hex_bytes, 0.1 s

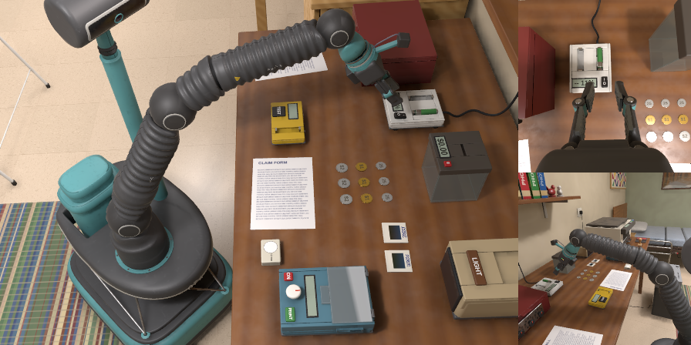R 250 857 900, 60 80 1, 2 0 -100, 35. Camera 971, -5 78 62, 100 7 0

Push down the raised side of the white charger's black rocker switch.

7C98087277F880A7FA38E
